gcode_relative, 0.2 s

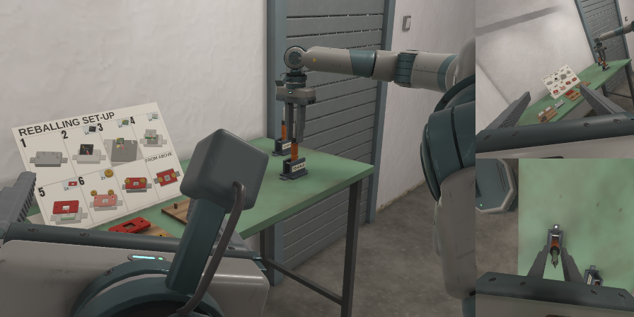R 616 -537 933, 0 0 -100, 95 -30 0, 33. L 338 445 1171, 78 -62 -7, -61 -73 -30, 128. Base. Camera 86 655 1316, 50 -80 -33, -85 -53 -2

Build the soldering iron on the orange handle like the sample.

T1 G91 G1 X0.0 Y0.0 Z0.0 A0.0 B0.0 C22.6 S32.8
